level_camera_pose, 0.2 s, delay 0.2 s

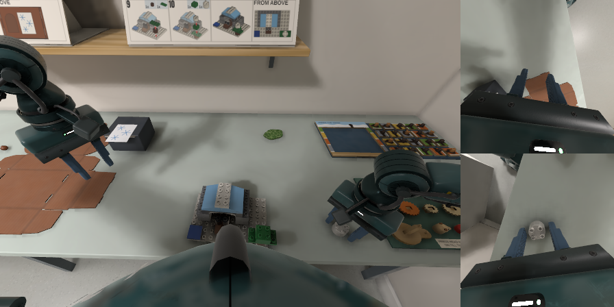R 271 435 174, 0 100 -1, -63 1 77, 46. L -292 297 250, -1 100 0, -63 -1 -78, 38. Base. Head 0 46. Camera 454, 0 72 70, 100 0 0
R568609293500600499437501577046 L427574312499600500437499422038 B500500500 E500500

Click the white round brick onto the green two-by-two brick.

R568609293500600499437501577005
